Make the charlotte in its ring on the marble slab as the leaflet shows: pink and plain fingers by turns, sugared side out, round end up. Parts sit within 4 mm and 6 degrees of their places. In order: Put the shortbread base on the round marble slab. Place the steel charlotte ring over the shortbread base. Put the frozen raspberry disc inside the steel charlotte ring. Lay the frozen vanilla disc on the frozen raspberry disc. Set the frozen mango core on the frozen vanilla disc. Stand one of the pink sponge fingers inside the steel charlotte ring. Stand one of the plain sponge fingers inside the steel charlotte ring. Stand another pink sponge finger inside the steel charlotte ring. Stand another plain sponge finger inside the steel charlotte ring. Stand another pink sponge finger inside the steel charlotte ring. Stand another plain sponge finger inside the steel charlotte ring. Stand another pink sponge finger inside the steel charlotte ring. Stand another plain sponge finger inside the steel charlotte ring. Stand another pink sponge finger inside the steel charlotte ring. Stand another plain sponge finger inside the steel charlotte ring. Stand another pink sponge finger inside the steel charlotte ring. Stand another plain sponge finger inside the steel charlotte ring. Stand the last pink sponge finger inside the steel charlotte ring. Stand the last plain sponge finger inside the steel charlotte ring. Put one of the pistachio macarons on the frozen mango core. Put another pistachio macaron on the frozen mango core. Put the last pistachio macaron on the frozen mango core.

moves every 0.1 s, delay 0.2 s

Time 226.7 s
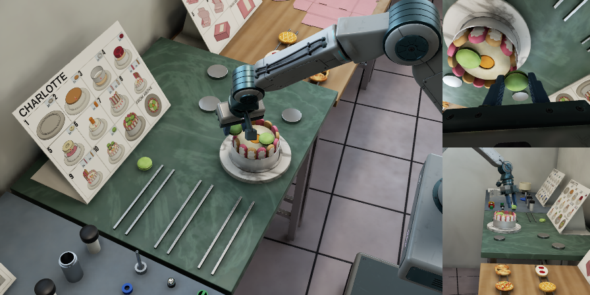C547 R511734487492594534403500476039e586632445

R519510513500510499500
R509509506500505499500
hold
hold
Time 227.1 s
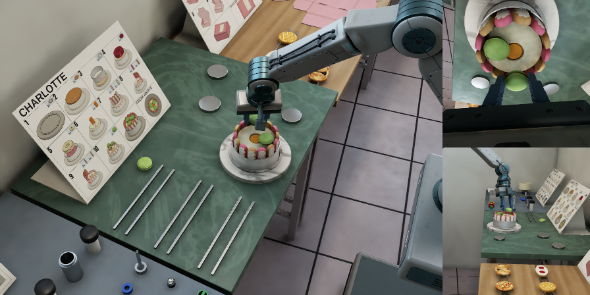C547 R523736495499594534400501496039e590630447

hold
hold
hold
R500504500
R499509500
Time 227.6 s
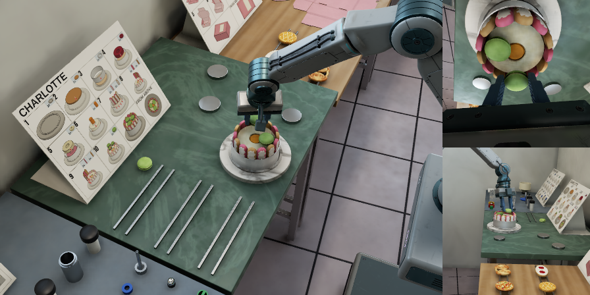C547 R523736495499594534400501496039e590630447

R500514500
R500515500
R500513500
R500510500
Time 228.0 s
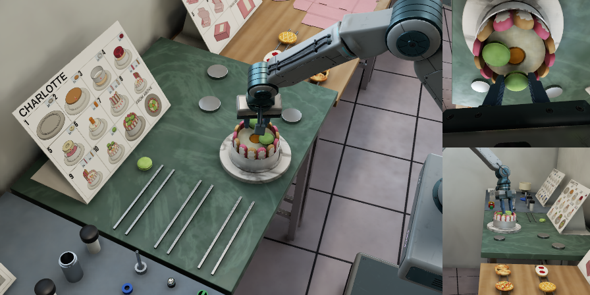C547 R523740495499594534400501496039e588631447

R500506500
hold
hold
R500500500499500500504
